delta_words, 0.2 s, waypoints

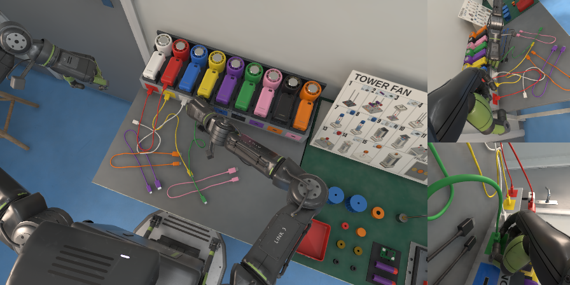R -34 916 445, 20 70 69, -95 -4 32, 4, tips 21 34 106, 19 62 108, 6 46 63, -11 43 56, -22 42 51. L -351 728 408, 1 100 0, -100 1 7, 26, tips 16 -19 106, 16 -75 107, 6 -44 74, -10 -40 66, -21 -39 59. Base. Camera 951, 1 95 32, 100 -1 0

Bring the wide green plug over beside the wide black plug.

R right 10 down 2 away 7 tipnear 1 cw 1 tipright 1 close 4t501525483i504477483m500500499r501501500l500500500 L right 1 down 1 away 1 tipaway 0t500500500i500500500m500500500r500500500l500500499 B500500500
